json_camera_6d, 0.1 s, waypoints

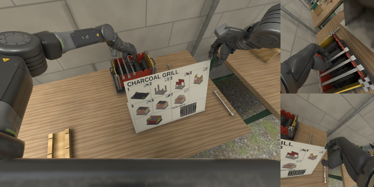R 299 -135 499, 0 53 85, 9 -84 53, 40, tips 15 19 124, 24 75 126, 6 74 125, -10 40 66, -22 39 60. L -58 -182 721, -2 48 88, -95 27 -17, 4, tips 16 -36 124, 24 -55 125, 6 -55 125, -10 -43 56, -22 -42 51. Base. Head 0 58. Camera 1457, 0 -53 -85
{"right": {"position": [0.299, -0.135, 0.499], "rotation": [-0.996, -0.076, 0.050, 0.091, -0.845, 0.528], "gripper": 0.040, "thumb": [0.015, 0.019, 0.124], "index": [0.024, 0.075, 0.126], "middle": [0.006, 0.074, 0.125], "ring": [-0.010, 0.040, 0.066], "little": [-0.022, 0.039, 0.060]}, "left": {"position": [-0.058, -0.182, 0.721], "rotation": [0.318, 0.834, -0.450, -0.948, 0.270, -0.170], "gripper": 0.004, "thumb": [0.016, -0.036, 0.124], "index": [0.024, -0.055, 0.125], "middle": [0.006, -0.055, 0.125], "ring": [-0.010, -0.043, 0.056], "little": [-0.022, -0.042, 0.051]}, "base": [0.000, 0.000, 0.000], "head": [0.001, 1.013]}

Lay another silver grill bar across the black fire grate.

{"right": {"position": [0.299, -0.135, 0.499], "rotation": [-0.995, -0.084, 0.055, 0.101, -0.845, 0.526], "gripper": 0.040, "thumb": [0.015, 0.019, 0.124], "index": [0.024, 0.075, 0.126], "middle": [0.006, 0.074, 0.125], "ring": [-0.010, 0.040, 0.065], "little": [-0.021, 0.039, 0.060]}, "left": {"position": [-0.058, -0.177, 0.729], "rotation": [0.318, 0.831, -0.457, -0.948, 0.269, -0.171], "gripper": 0.000, "thumb": [0.016, -0.045, 0.121], "index": [0.023, -0.051, 0.124], "middle": [0.006, -0.051, 0.123], "ring": [-0.010, -0.043, 0.055], "little": [-0.021, -0.041, 0.051]}, "base": [0.000, 0.000, 0.000], "head": [0.001, 1.013]}
